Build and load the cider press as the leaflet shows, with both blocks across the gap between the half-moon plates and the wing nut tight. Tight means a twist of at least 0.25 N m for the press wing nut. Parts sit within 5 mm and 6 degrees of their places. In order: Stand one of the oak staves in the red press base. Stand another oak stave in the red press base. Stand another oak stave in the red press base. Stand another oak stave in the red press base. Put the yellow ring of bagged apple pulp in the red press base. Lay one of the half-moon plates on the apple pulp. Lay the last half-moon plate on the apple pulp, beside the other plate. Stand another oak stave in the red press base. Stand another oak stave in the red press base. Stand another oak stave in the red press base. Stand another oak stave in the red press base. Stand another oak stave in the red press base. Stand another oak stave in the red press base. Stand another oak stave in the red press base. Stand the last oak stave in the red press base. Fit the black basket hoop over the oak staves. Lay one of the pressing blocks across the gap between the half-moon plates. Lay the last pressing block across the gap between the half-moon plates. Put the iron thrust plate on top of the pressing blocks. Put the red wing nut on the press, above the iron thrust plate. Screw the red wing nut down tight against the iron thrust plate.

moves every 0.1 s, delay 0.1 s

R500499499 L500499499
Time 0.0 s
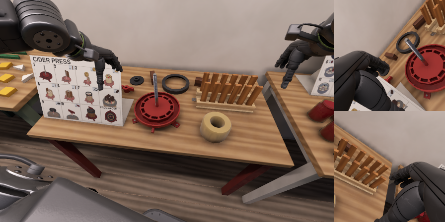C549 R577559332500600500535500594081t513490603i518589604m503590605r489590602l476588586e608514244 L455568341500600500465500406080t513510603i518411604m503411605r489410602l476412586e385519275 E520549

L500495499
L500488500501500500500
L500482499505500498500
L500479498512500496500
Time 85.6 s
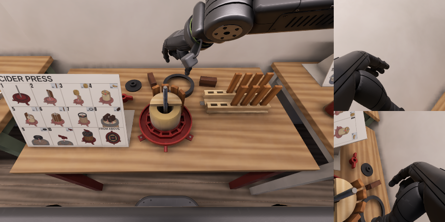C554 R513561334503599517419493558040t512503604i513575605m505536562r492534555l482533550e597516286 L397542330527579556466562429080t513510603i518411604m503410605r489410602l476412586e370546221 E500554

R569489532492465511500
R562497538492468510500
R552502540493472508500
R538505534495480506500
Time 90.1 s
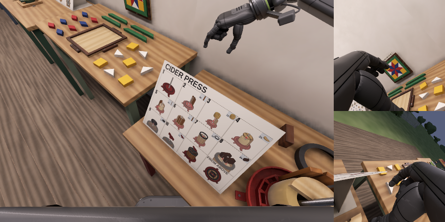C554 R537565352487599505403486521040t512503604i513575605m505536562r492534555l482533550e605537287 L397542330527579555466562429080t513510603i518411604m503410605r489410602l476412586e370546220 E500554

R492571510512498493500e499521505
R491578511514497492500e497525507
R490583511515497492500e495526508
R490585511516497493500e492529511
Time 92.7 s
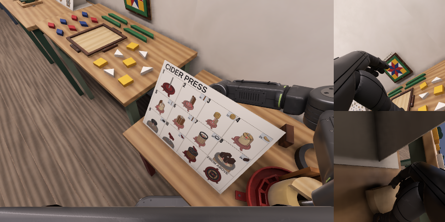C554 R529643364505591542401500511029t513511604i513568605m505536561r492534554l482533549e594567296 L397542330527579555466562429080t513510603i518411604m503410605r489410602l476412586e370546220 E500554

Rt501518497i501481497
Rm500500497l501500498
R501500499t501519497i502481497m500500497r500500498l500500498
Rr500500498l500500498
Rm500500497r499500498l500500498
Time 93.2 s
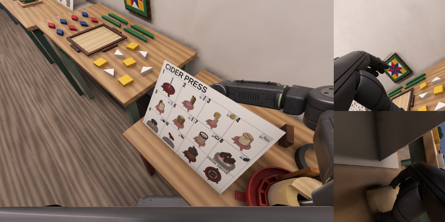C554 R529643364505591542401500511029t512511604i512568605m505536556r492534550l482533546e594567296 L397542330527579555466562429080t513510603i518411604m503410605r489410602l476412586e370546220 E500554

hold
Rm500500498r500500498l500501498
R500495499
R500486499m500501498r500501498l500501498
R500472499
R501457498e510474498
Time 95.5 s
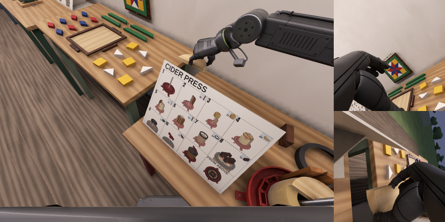C554 R529585363505591542401500511029t512511604i513568605m505537553r492536547l482535542e603539289 L397542330527579555466562429080t513510603i518411604m503410605r489410602l476412586e371546220 E500554

B479487461
B473484450
B468481441
B464479434
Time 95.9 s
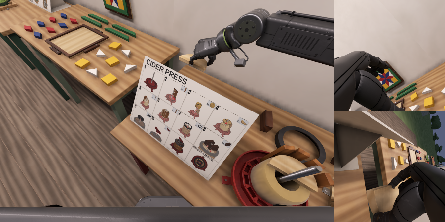C554 R529585363505591542401500511029t512511604i513568605m505537553r492536547l482535542e605539286 L397541330527579555466562429080t513510603i518411604m503410605r489410602l476412586e371546221 E500554

B460478428
B457477423
B456476421
B456476420
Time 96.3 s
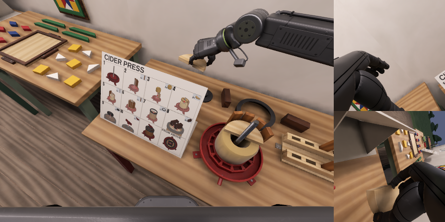C554 R529585363505591542401500511029t512511604i513568605m505537553r492536547l482535542e601539291 L397541330527579555466562429080t513510603i518411604m503410605r489410602l476412586e370546220 E500554

B457476422
B459477425
B462478430
B465480436
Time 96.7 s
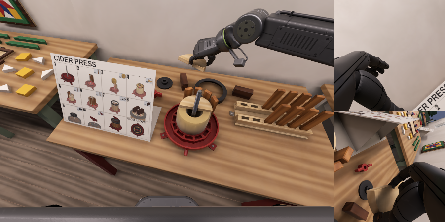C554 R529585364504591542401500511029t512511604i513568605m505537553r492536547l482535542e604539287 L397541330527579555466562429080t513510603i518411604m503410605r489410602l476412586e371546222 E500554

B469483444
B475486453
B481488464
B487492475
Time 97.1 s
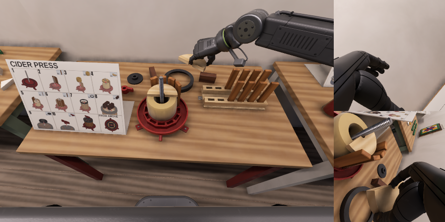C554 R529585364504591542401500511029t512511604i513568605m505537553r492536547l482535542e602539290 L397541330527579556466562429080t513510603i518411604m503410605r489410602l476412586e370546222 E500554

B493496487
hold
hold
hold
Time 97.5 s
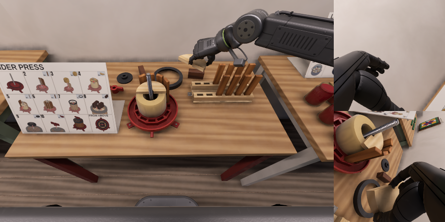C554 R529585364505591542401500511029t512511604i513568605m505537553r492536547l482535542e601539292 L397542331527579555466562429080t513510603i518411604m503410605r489410602l476412586e370546221 E500554

hold
hold
hold
hold
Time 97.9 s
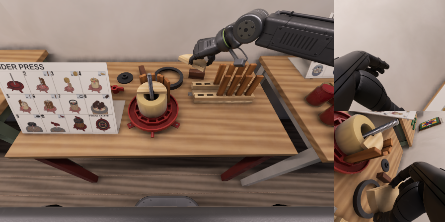C554 R529585364505591542401500511029t512511604i513568605m505537553r492536547l482535542e601539291 L397541330527579555466562429080t513510603i518411604m503410605r489410602l476412586e370546220 E500554

R501501498
R503507493500504500500
R506515486500509500500
R509525478500519500500
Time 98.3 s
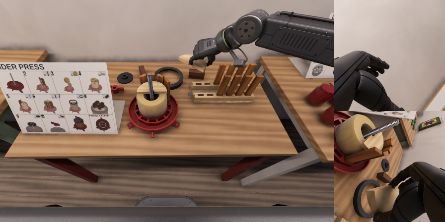C554 R530587363506591542401500513029t512511604i513568605m505537553r492536547l482535542e603539290 L397542330527579555466562429080t513510603i518411604m503410605r489410602l476412586e370546220 E500554

R510534472500528500500
R511540468500535500500
R511543466500540501500
R511544466501543501500
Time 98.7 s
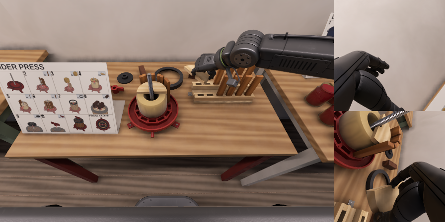C554 R534600352521591536412502548029t512511604i513568605m505537553r492536547l482535542e606541287 L397541330527579555466562429080t513510603i518411604m503410605r489410602l476412586e370546221 E500554

R512544467501545501500
R512544467502545501500
R512545468502545500500e483531517
R511547468501545500500e472518525
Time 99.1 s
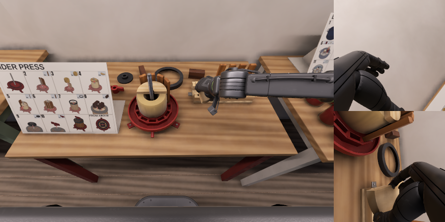C554 R538613343534591524442501581029t512511604i513568605m505537553r492536547l482535542e604552290 L397541330527579555466562429080t513510603i518411604m503410605r489410602l476412586e370546221 E500554

R510549468500544500500e451486538 Le500499502
R511548471500541499500e436466544
R513545476500536498500e432468540
R512537485501525498500e448484527
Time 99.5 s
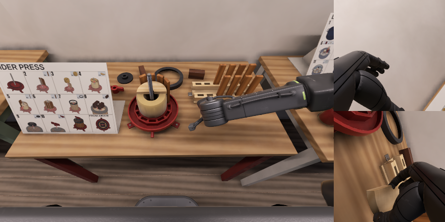C554 R540630332540591505485501599029t512511604i513568605m505537553r492536547l482535542e587547302 L397542330527579555466562429080t513510603i518411604m503410605r489410602l476412586e370545220 E500554

R509529492501514498500e466500516
R505519496 Le500500501
hold
R502504499500501500500
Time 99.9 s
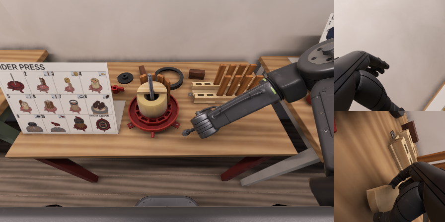C554 R543639329542591499502500600029t512511604i513568605m505537553r492536547l482535542e580547306 L397542330527579555466562429080t513510603i518411604m503410605r489410602l476412586e370545220 E500554

hold
hold
hold
R501500499500500499500
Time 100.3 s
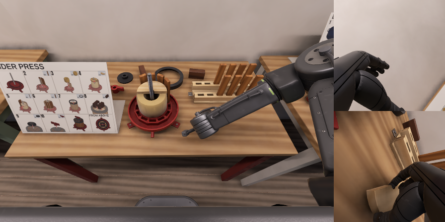C554 R543639329542591499503500600029t512511604i513568605m505537553r492536547l482535542e580547306 L397541330527579555466562429080t513510603i518411604m503410605r489410602l476412586e370545220 E500554

R501500499500500498500e492497503
R500501499500500497500e490497504
R500501499500500497500e485495505
R501502499500501497500e487497504
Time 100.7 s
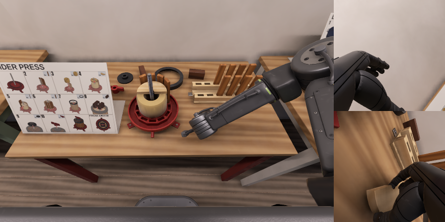C554 R543640329544590499503500600029t512511604i513568605m505537553r492536547l482535542e577547307 L397542330527579555466562429080t513510603i518411604m503410605r489410602l476412586e370545220 E500554

R501502499500501497500e487496504
R501502499501501496500e485497505
R501501499501500496500 Le500498500
R501502498e485497504
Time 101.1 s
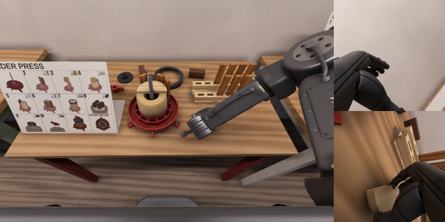C554 R544641329548588499504499600029t512511604i513568605m505537553r492536547l482535542e572546308 L397542330527579555466562429080t513510603i518411604m503410605r489410602l476412586e370545220 E500554

R501504498500500498500
R500504499500500498500t500510499i501490499
R501505499t500501500i500499500
R501504499t500499500i500501500
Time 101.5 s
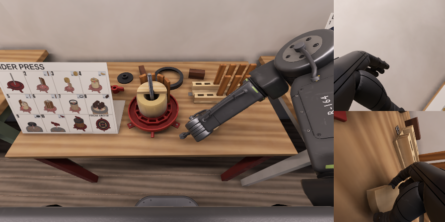C554 R544642328550586499503499600030t512510604i513569605m505537553r492536547l482535542e569546309 L397542330527579555466562429080t513510603i518411604m503410605r489410602l476412586e370545220 E500554

Rt500499500i500501500
Rt500498500i500502500
Rt500498500i500502500
Rt500493500i500506500m500499504r500500502l500499503
Rt500495500i500505500m500499506r500499503
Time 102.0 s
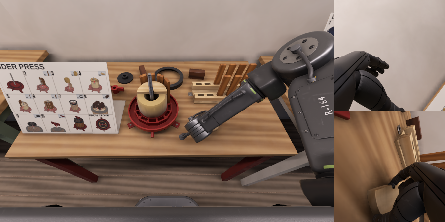C554 R544643328550586499503499600036t512506604i513573605m505537554r492536547l482535543e569546309 L397542330527579555466562429080t513510603i518411604m503410605r489410602l476412586e370545220 E500554

Ri500503500m500499506r500498506l501498505
Rm500500505l500499503
R501494499r500500503l500500502
R501485499m500501502r500500502l500500501e500485499
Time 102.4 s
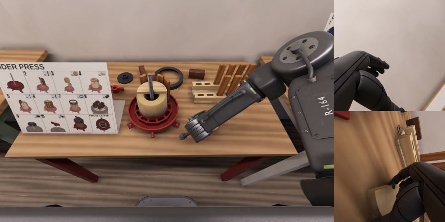C554 R544643328550586499503499600040t512503604i513576605m505536561r492534553l482533548e569546309 L397542330527579555466562429080t513510603i518411604m503410605r489410602l476412586e370545220 E500554

R501478499500498500500r500500502l501500501 Le499504503
R502476499500496500500m500500501l500500501
R503480500500488500500r500500501l500500501
R505486501500480499500l500500501e524489491
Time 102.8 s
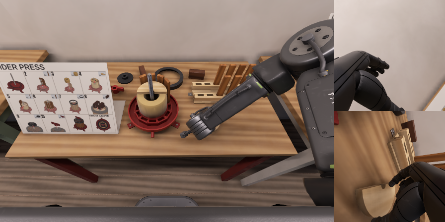C554 R544636329550586502499499600041t512503604i513576605m505537562r492534555l482533549e571539308 L397542330527579556466562429080t513510603i518411604m503410605r489410602l476412586e370546221 E500554

R508491501500470499500e542498485
R511493501500463498500e558507477
R512493501501458498500e570511467
R513494501501456498500e572514458
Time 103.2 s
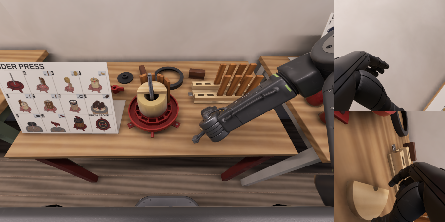C554 R546633330548585520462500592041t512503604i513576605m505536562r492534555l482533550e587540302 L397542330527579555466562429080t513510603i518411604m503410605r489410602l476412586e370546221 E500554

R514495502502456499500e571513450
R515496502502457499500e564512446
R514497502502461499500e551511450
R513499502502467500500e539509457
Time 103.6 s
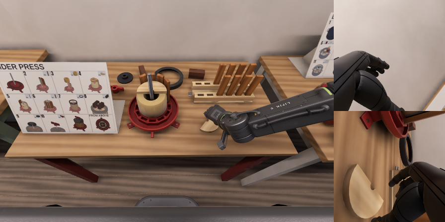C554 R550631332535584541423500564041t512503604i513576605m505536562r492534555l482533550e607543286 L397541330527579555466562429080t513510603i518411604m503410605r489410602l476412586e370546221 E500554

R509504502501476500500e524512471
R506511501e513516484
R503512500500494500500e508516491
Re503512496
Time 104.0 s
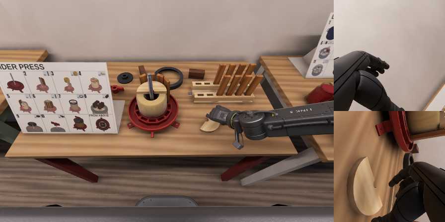C554 R552634332525584548411500547041t512503604i513576605m505536562r492534555l482533550e614548279 L397541330527579555466562429080t513510603i518411604m503410605r489410602l476412586e370546221 E500554

hold
R501501499
hold
hold
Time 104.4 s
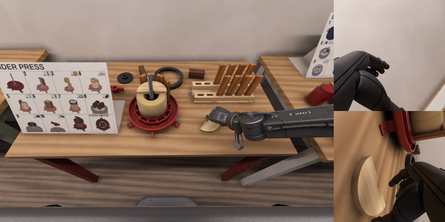C554 R552635333525584548411500546041t512503604i513576605m505536562r492534555l482533550e614549278 L397541330527579555466562429080t513510603i518411604m503410605r489410602l476412586e370546221 E500554

R499510499
R499519498t500503500i500498500e499521500
R499524498t500505500i500496500
R500521499i500496500
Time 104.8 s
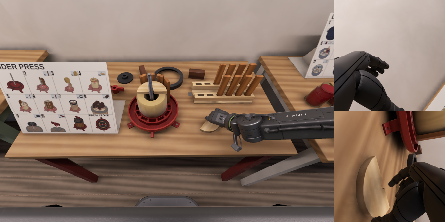C554 R552641332525584548411500546036t512506604i513573605m505536562r492534555l482533550e614554278 L397542330527579555466562429080t513510603i518411604m503410605r489410602l476412586e370546221 E500554

R500514499501500501500t500504500i500496500
Rt500504500i500496500
Rt500504500i500496500
Rt500499500i500495500
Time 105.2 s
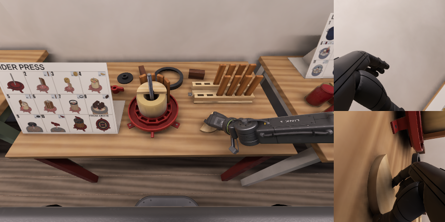C554 R551643332525584549411499546032t512509604i512570605m505536562r492534555l482533550e614557278 L397542330527579555466562429080t513510603i518411604m503410605r489410602l476412586e370546221 E500554

R501500499
Rt501505500i501497500
Rt501514499i501491499m500500498r500500498l501500499
Rt502520498i502484498m500500497l501500498
Rt501520497i502483497r500500497
Rt501520497i502481497m500500497l500500498
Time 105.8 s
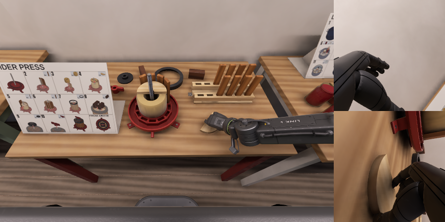C554 R552643332524584549411499546029t512510605i512568605m505537560r492534553l483533548e614557278 L397542330527579555466562429080t513510603i518411604m503410605r489410602l476412586e370546221 E500554

Rr500500498l500500498
Rm500500497r500500498
R500495500i502482497r500500498l500500498
R501486500e505496493
R497475499500502500500m500500498r500500498l500501498e506495491
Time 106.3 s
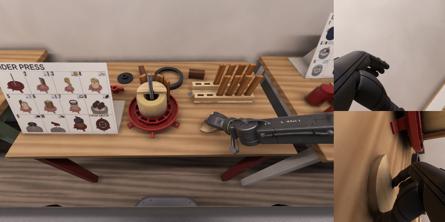C554 R552641332525584549411499546029t512511605i513568605m505537556r492534550l482533545e614557277 L397542330527579555466562429080t513510603i518411604m503410605r489410602l476412586e370546221 E500554

R490467498500504500500e506495492
R477459497500509500500e498498503
R463453497500516500500t502520497m500501498r500501499l500501499e484499522
R450449496500522500500e469495542
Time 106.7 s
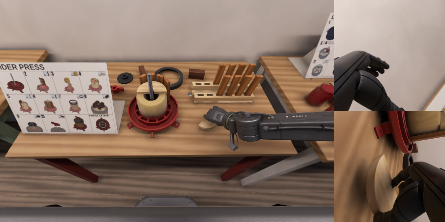C554 R545630332529584546416499554029t512511605i513568605m505537554r492534549l482535544e614556278 L397542330527579556466562429080t513510603i518411604m503410605r489410602l476412586e369546221 E500554

R441449496500525500500e447488560
R435451495500527500500r499501499e426472570 Le500500502
R431454495500527500500e394433571
R430458495500527499500e371406555
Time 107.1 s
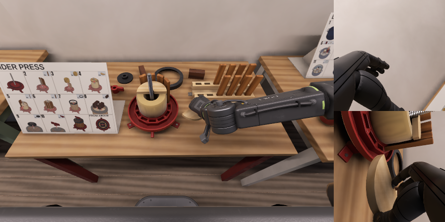C554 R525614331540585535435499576029t512511605i513568605m505538553r491535547l482535543e593547298 L397542330527579555466561429080t513510603i518411604m503410605r489410602l476412586e369546221 E500554

R430461497501528498500e359401529
R429466498502529498500e364421504
R427471500502529499500e375446487
R430480500501526500500e395471481
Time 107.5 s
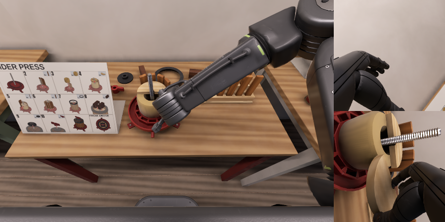C554 R503603330551583521462500592029t512511605i513568605m505538553r491535547l482535543e550519305 L397542330527579555466562429080t513510603i518411604m503410605r489410602l476412586e370546221 E500554

R439489502500520501500e418490482
R454498505500513501500e443504488
R473505508
R487508509
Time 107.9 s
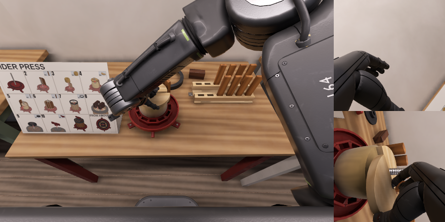C554 R486601332554583511480500598029t512511605i513568605m505538553r491535547l482535543e528518301 L398542330527579555466562429080t513510603i518411604m503410605r489410602l476412586e370546221 E500554

hold
R500503503501500500500
hold
hold
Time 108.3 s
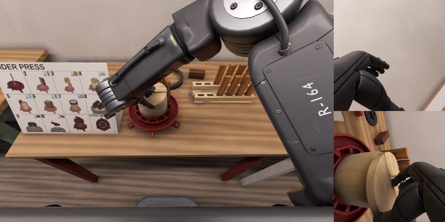C554 R484603333554583511481499598029t512511605i513568605m505538553r491535547l482535543e526520301 L397542330527579555466562429080t513510603i518411604m503410605r489410602l476412586e370546221 E500554

hold
R501499499500500501500
R501500499
R501501500500500502500e505505504
R502501500500500503500e507506505
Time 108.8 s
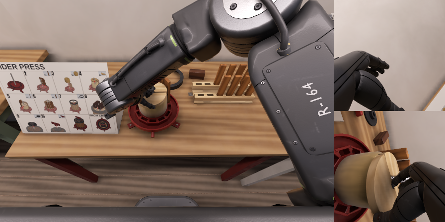C554 R484603334553584511481499598029t512511605i513568605m505538553r491535547l482535543e527520301 L397542330527579555466562429080t513510603i518411604m503410605r489410602l476412586e370546221 E500554

R502501500499500504500e509507506
R502502500499500504500e509506505
R502502501499500504500e508506505
R502502501e507506505
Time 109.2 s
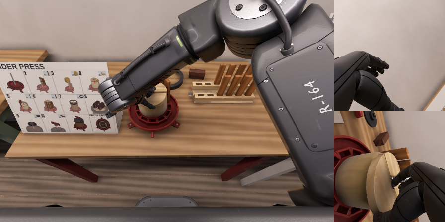C554 R484604334550586511481499598029t512511605i513568605m505538553r491535547l482535543e530522303 L397541330527579555466562429080t513510603i518411604m503410605r489410602l476412586e370546221 E500554

R501503500500500503500e506507505
R501504500
R501505499t502516498i501485498r500501499
R501505499t500506500i500494500r500501500
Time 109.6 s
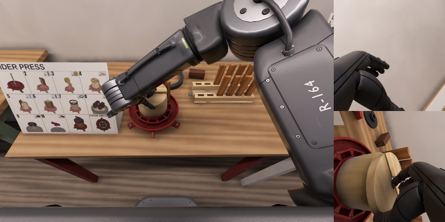C554 R484605334548587510481499598029t512511605i513568605m505538553r491535547l482535543e532524304 L397542330527579555466562429080t513510603i518411604m503410605r489410602l476412586e370546221 E500554

R501505499t500499500i500501500r500499500
R501504499t500499500i500501500r500499500
Rt500499500i500502500
Rt500498500i500502500
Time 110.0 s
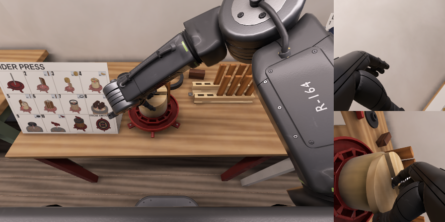C554 R484607334547587511481499598033t512509605i512570605m505538553r491535547l482535543e531525305 L397542330527579555466562429080t513510603i518411604m503410605r489410602l476412586e370546221 E500554

Rt500496500i501504500
Rt500497500
Ri501503500
hold
